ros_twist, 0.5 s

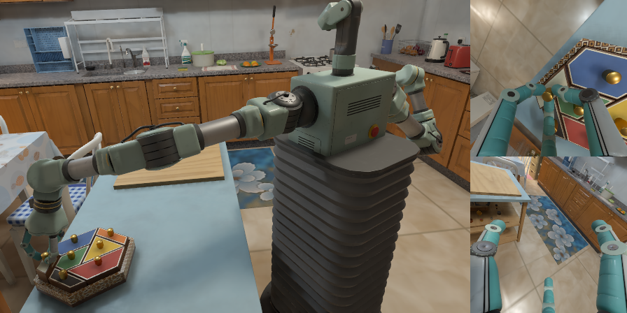R 287 -416 293, 86 31 -40, 30 -95 -9, 142, tips 0 -82 147, 71 41 147, -71 41 147. L 199 887 87, 5 28 -96, 73 -67 -16, 13, tips 0 14 145, 13 -7 144, -13 -7 145. Base. Camera -613 777 665, 77 -47 -43, -53 -84 -4

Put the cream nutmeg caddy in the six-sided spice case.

right_twist: {linear: {x: 0.000, y: 0.000, z: 0.000}, angular: {x: 0.00, y: 0.00, z: 0.00}}
right_gripper: {position: 0.142}
right_thumb: {thumb_x: 0.000, thumb_y: 0.000, thumb_z: 0.000}
right_index: {index_x: 0.000, index_y: 0.000, index_z: 0.000}
right_middle: {middle_x: 0.000, middle_y: 0.000, middle_z: 0.000}
left_twist: {linear: {x: 0.000, y: 0.000, z: -0.025}, angular: {x: 0.00, y: 0.00, z: 0.00}}
left_gripper: {position: 0.000}
left_thumb: {thumb_x: 0.000, thumb_y: 0.000, thumb_z: 0.000}
left_index: {index_x: 0.000, index_y: 0.000, index_z: 0.000}
left_middle: {middle_x: 0.000, middle_y: 0.000, middle_z: 0.000}
cmd_vel: {linear: {x: 0.000, y: 0.000}, angular: {z: 0.000}}
